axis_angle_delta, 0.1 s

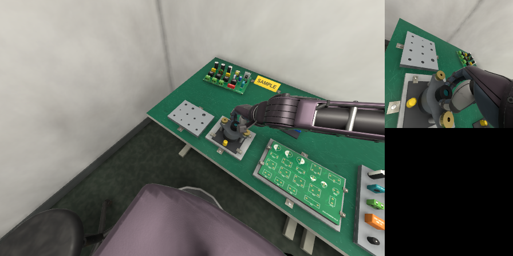R 429 30 852, 0 0 -100, 73 68 0, 26, tips 12 19 104, 20 58 105, 6 57 105, -8 35 47, -18 35 43. Base. Camera 111 34 1250, 47 28 -84, 51 -86 0

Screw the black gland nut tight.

position: 0.0 0.0 0.1; rotation: 0.01 0.01 -1.00 9.7; gripper: 1.1; thumb: 0.4 2.8 -1.0; index: -0.2 -1.3 -0.3; middle: -0.1 -1.3 -0.5; ring: 0.0 0.0 0.0; little: 0.0 0.0 0.0
base: 0.0 0.0 0.0
